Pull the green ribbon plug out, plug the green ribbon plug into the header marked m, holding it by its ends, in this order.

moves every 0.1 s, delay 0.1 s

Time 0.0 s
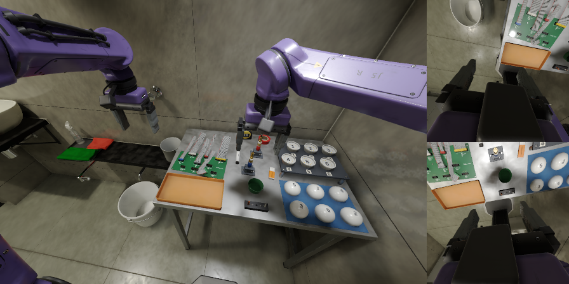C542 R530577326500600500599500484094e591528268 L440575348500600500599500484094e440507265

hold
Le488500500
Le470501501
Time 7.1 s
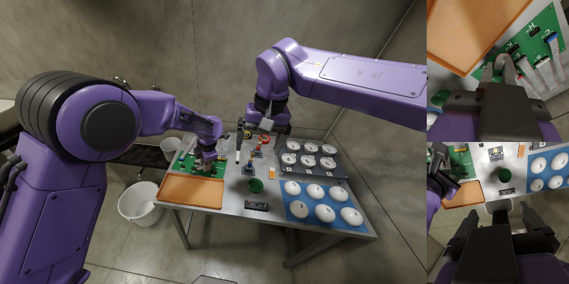C542 R530577326500600500599500484094e591528268 L491626351493599507466491594024e460524288

L506494500498535499500
L506498500498536499500
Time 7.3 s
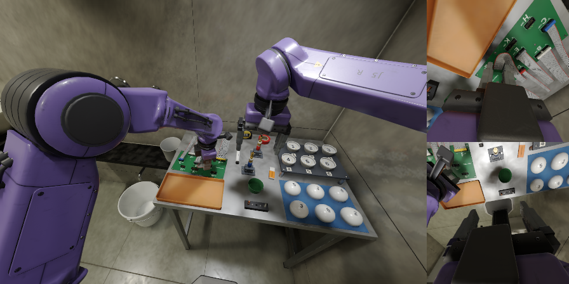C542 R530577326500600500599500484094e591528268 L492625351494600507484492598024e457523289

L506499500498537499500
L506500500499537499500
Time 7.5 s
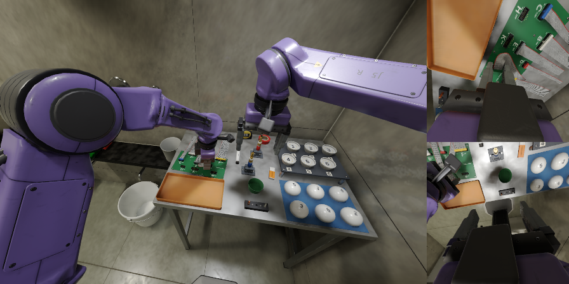C542 R530577326500600500599500484094e591528268 L493625351496600507503493600024e454524290

L505500500499537499500
L506500500498537499500e479507512
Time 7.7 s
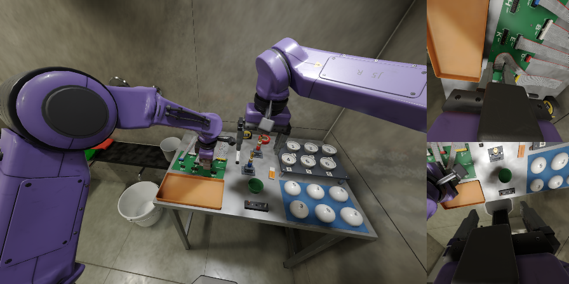C542 R530577326500600500599500484094e591528268 L494625351498600507522493597024e452524292

L506500500498537499500e479508513
L506500500498537500500e480509513
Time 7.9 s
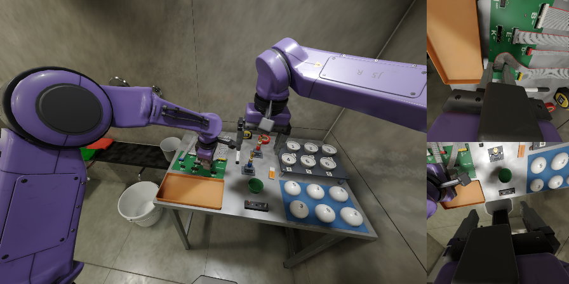C542 R530577326500600500599500484094e591528268 L495625351500600506541494591024e448525294

L505500499498537500500e483510512
L505500499498537500500e484510512
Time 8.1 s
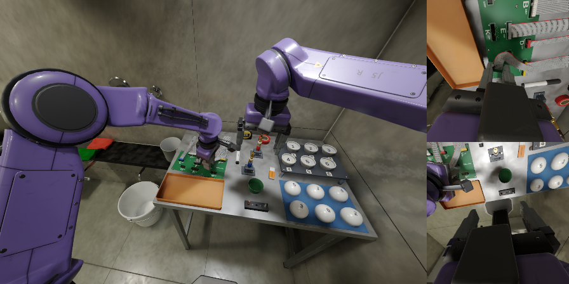C542 R530577326500600500599500484094e591528268 L496625351501600505558495582024e446527295

L505500499498537500500e485511511
L505500500499536500500e487511511
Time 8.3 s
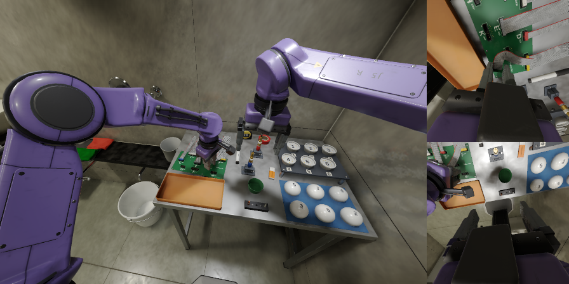C542 R530577326500600500599500484094e591528268 L496625350502600504572496569024e443528297

L505500500499536501500e488512511
L505500500499536501500
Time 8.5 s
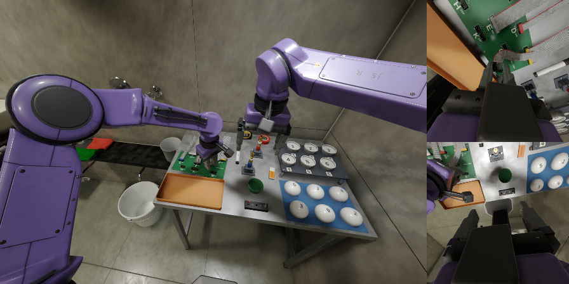C542 R530577326500600500599500484094e591528268 L497625350502600503584496554024e442530299

L505500499499537501500
L505500499499537501500
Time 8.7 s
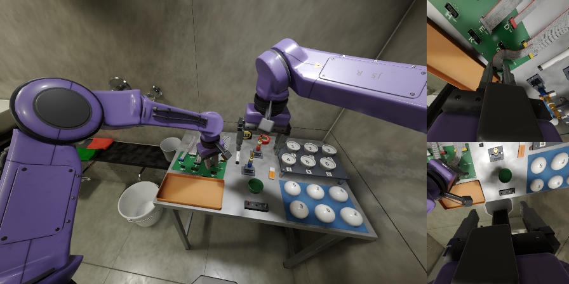C542 R530577326500600500599500484094e591528268 L498625350502600502593497537024e440532300

L505500500499537501500
L504500500499537502500
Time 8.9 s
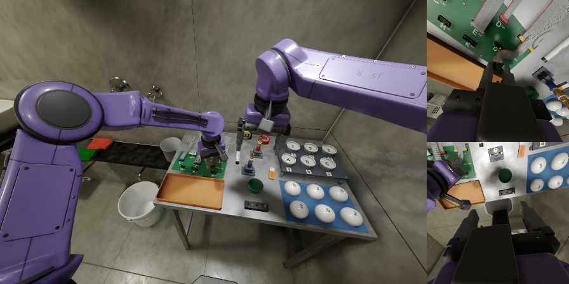C542 R530577326500600500599500484094e591528268 L498625350502600501598498518024e439534302

L504500500499536502500e494514509
L504504499499531501500
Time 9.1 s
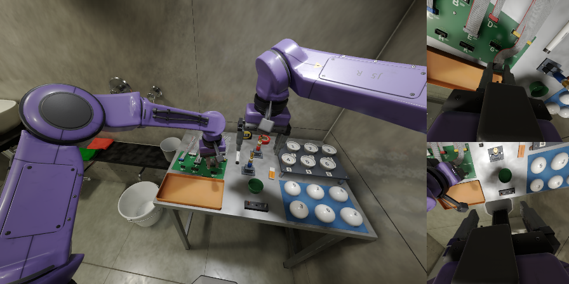C542 R530577326500600500599500484094e591528268 L499625350501600500600499499024e438535303

L503508500499525501500
L502512500500516501500
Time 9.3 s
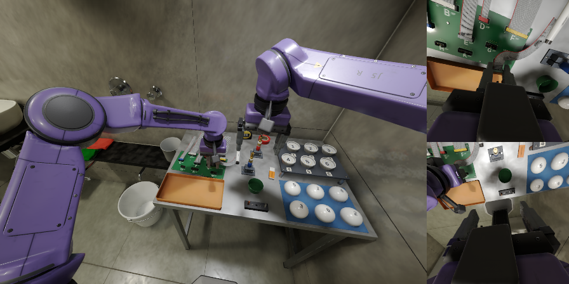C542 R530577326500600500599500484094e591528268 L500626350500600500599500484024e438538304

L501514500
L501514499500504500500
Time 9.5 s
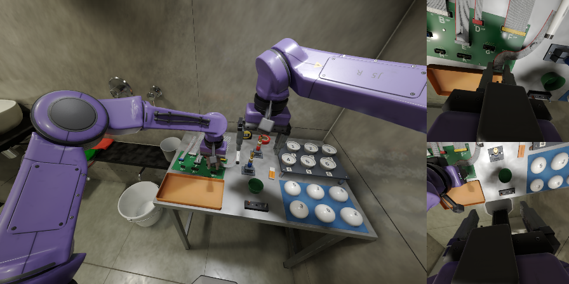C542 R530577326500600500599500484094e591528268 L500628350500600500597500477024e438539305

L500512499
hold
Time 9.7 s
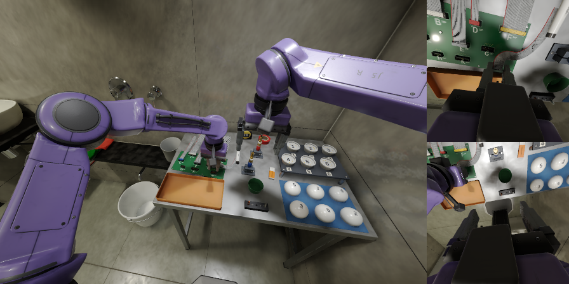C542 R530577326500600500599500484094e591528268 L500630350500600500597500476024e438540306

L500504500
hold
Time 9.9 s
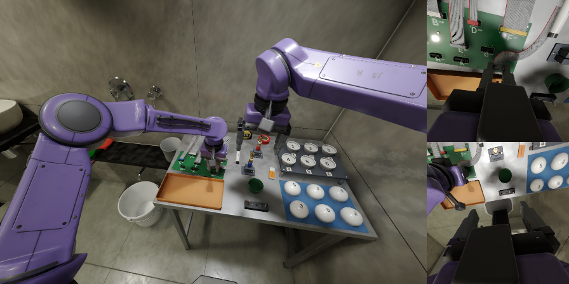C542 R530577326500600500599500484094e591528268 L500631350500600500597500476024e438540306

hold
hold
L500502499
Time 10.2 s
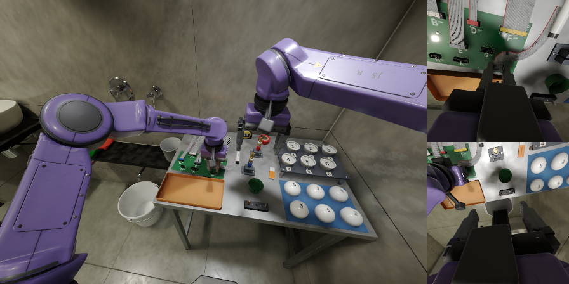C542 R530577326500600500599500484094e591528268 L500631350500600500597500476024e438540306

L500503499
L500505499
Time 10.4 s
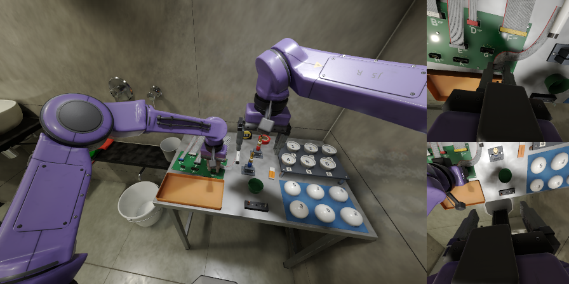C542 R530577326500600500599500484094e591528268 L500632350500600500597500476024e438540306

L500506500
L500507499
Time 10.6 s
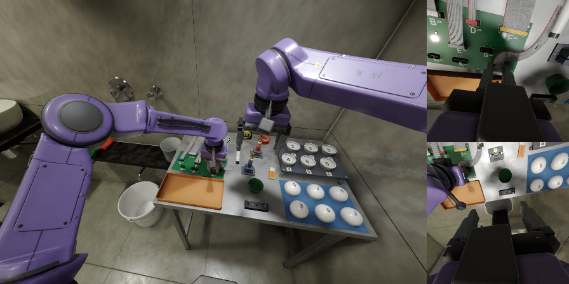C542 R530577326500600500599500484094e591528268 L500632350500600500597500476024e439541306

L500507499
L499507498
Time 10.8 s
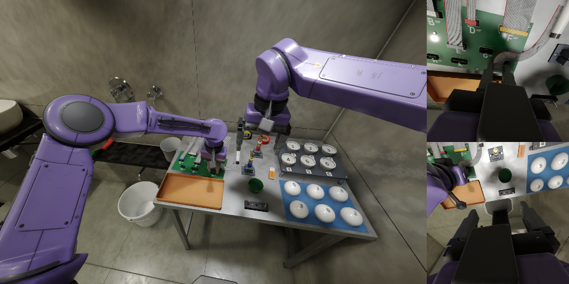C542 R530577326500600500599500484094e591528268 L500633350500600500597500476024e439541306

L499507498
L500507499
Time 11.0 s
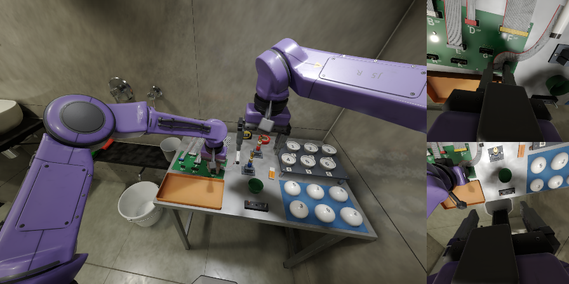C542 R530577326500600500599500484094e591528268 L500633350500600500597500476024e439541307

L500508500
L500508501
L500508502
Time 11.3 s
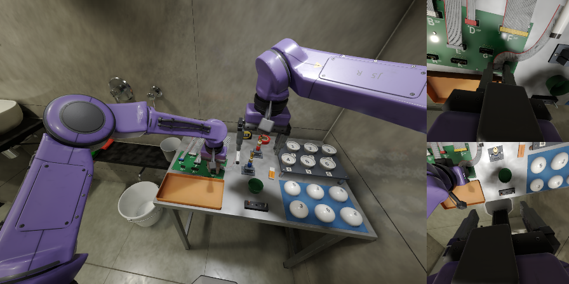C542 R530577326500600500599500484094e591528268 L500633350500600500597500476024e439541307

L500510501
L500512500
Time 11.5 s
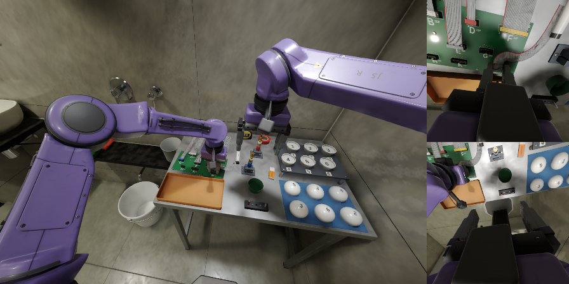C542 R530577326500600500599500484094e591528269 L500633351500600500597500476024e439542307

L500512500
L500512500
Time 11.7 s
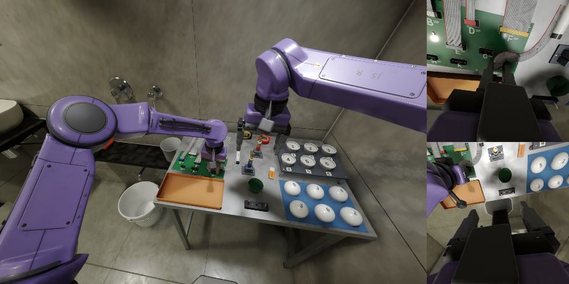C542 R530577326500600500599500484094e591528268 L500634351500600500597500476024e439542307

hold
hold
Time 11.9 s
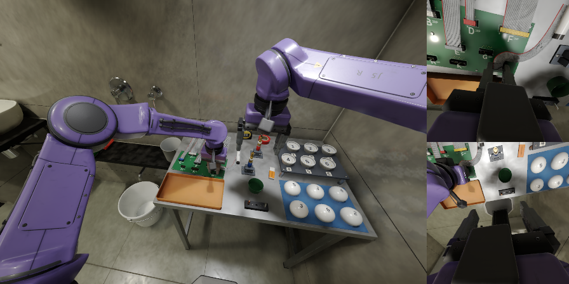C542 R530577326500600500599500484094e591528268 L500634351500600500597500476024e439542307

L500506500
L500502500
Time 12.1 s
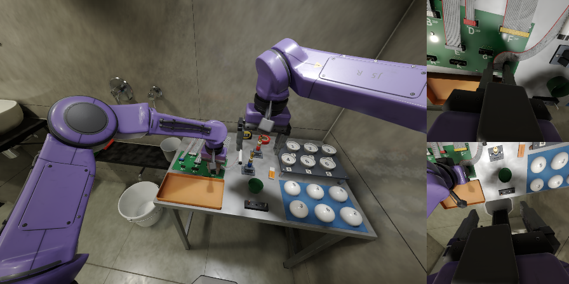C542 R530577326500600500599500484094e591528269 L500635351500600500597500476024e439542307

L500500500
L500498500
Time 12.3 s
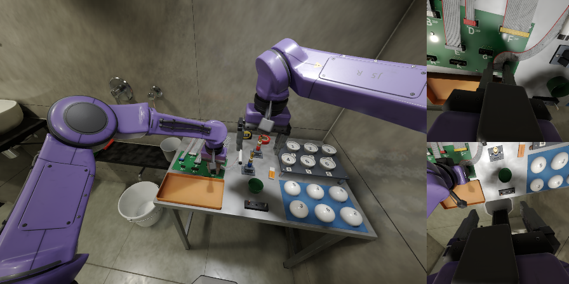C542 R530577326500600500599500484094e591528268 L500634350500600500597500476024e439541307

hold
hold
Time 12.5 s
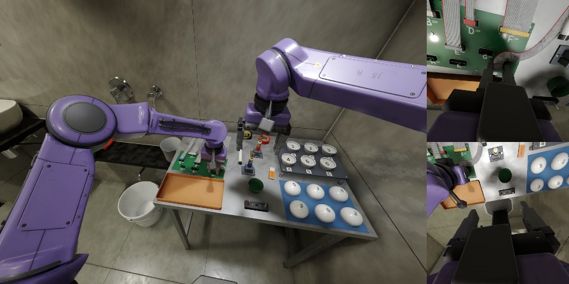C542 R530577326500600500599500484094e591528268 L500634350500600500597500476024e439541306

hold
L500499500
L500500500501500500515
hold
